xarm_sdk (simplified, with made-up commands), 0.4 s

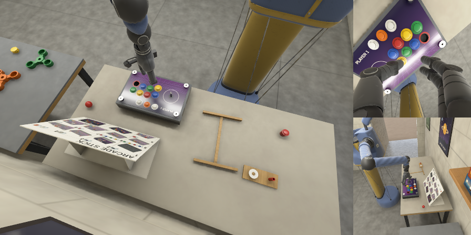R 582 -503 146, -9 -10 -99, -64 -76 13, 41, tips 0 -33 177, 15 30 178, -15 31 178. Base. Camera 971 -183 765, -36 -17 -92, -40 92 -1
arm.set_servo_cartesian([581.5, -503.2, 146.0, 172.3, 0.0, -40.0])
arm.set_gripper_position(227)
arm.move_thumb(0.0, -32.6, 177.0)
arm.move_index(15.2, 30.4, 178.2)
arm.move_middle(-15.2, 30.7, 178.3)
base.move(0.0, 0.0, 0.0)

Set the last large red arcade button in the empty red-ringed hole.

arm.set_servo_cartesian([576.7, -383.8, 150.4, 172.9, 0.2, -35.0])
arm.set_gripper_position(228)
arm.move_thumb(0.0, -32.0, 177.1)
arm.move_index(15.2, 30.1, 178.2)
arm.move_middle(-15.2, 30.8, 178.2)
